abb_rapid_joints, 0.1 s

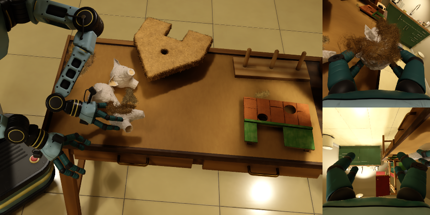R joints 105 13 -117 72 -84 20 110, 667 71 144, 57 57 -59, -71 71 0, 90, tips 19 -53 132, 19 53 131, -19 53 131, -19 -53 131. L joints 99 33 -124 105 -152 102 65, 578 284 91, 66 69 -30, 74 -51 44, 64, tips 19 40 131, 19 -40 132, -19 -34 131, -19 35 131. Torso joints 564. Camera 1375 -338 1342, -45 47 -76, 67 74 7
T_ROB_R: MoveAbsJ [105.2,12.9,-116.8,71.9,-84.4,20.5,109.9], vmax, fine, tool0;
T_ROB_R: g_MoveTo 89.9;
T_ROB_R: Set_thumb [18.7,-53.4,131.5];
T_ROB_R: Set_index [18.6,52.7,131.3];
T_ROB_R: Set_middle [-18.6,53.1,131.1];
T_ROB_R: Set_ring [-18.6,-53.3,131.3];
T_ROB_L: MoveAbsJ [98.7,33.3,-124.4,105.0,-151.7,102.2,65.0], vmax, fine, tool0;
T_ROB_L: g_MoveTo 63.6;
T_ROB_L: Set_thumb [19.0,40.2,131.0];
T_ROB_L: Set_index [18.6,-39.7,131.6];
T_ROB_L: Set_middle [-18.6,-33.6,130.9];
T_ROB_L: Set_ring [-18.6,34.6,131.3];
Set_torso [564.4];

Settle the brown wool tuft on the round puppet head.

T_ROB_R: g_MoveTo 90.1;
T_ROB_R: Set_thumb [18.7,-54.1,131.4];
T_ROB_R: Set_index [18.6,53.0,131.2];
T_ROB_R: Set_middle [-18.6,52.7,131.1];
T_ROB_R: Set_ring [-18.6,-53.8,131.3];
T_ROB_L: MoveAbsJ [100.4,34.9,-122.2,105.2,-145.8,99.3,58.3], vmax, fine, tool0;
T_ROB_L: g_MoveTo 48.7;
T_ROB_L: Set_thumb [18.7,31.9,130.8];
T_ROB_L: Set_index [18.6,-22.2,129.5];
T_ROB_L: Set_middle [-18.6,-26.3,130.0];
T_ROB_L: Set_ring [-18.6,23.2,129.4];
